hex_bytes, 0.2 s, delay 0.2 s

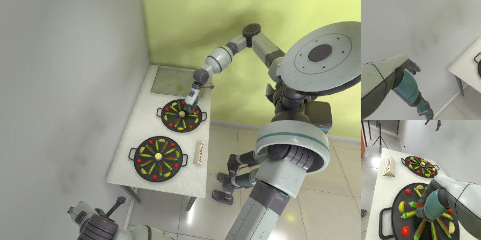R 112 987 767, 8 99 -10, -69 -1 -72, 3, tips 21 40 153, 24 74 155, 9 54 86. L -301 774 70, 0 100 0, 93 0 -37, 119, tips 21 13 152, 30 -130 154, 6 -130 154. Base. Camera 1925, 3 82 57, 100 -3 0

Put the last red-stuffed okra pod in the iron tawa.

8448528617F77F882CFFF800800800800800800800800800800800800800800800000800800800800800800800800800800800800
